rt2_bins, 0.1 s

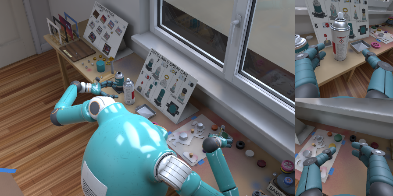R 461 -126 195, 74 29 -61, 36 -93 1, 39, tips 0 -29 145, 12 27 146, -12 28 146. L 294 585 122, 84 -46 -28, -48 -88 1, 95, tips 0 57 146, 12 -55 147, -12 -55 147. Base. Camera -557 -831 1562, 45 58 -68, 78 -62 -1

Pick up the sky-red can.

0 128 128 128 128 128 128 176 128 128 128 128 128 128 128 128 128 130 130 129 127 127 127 63 128 128 128 128 128 128 128 128 128 128 128 128
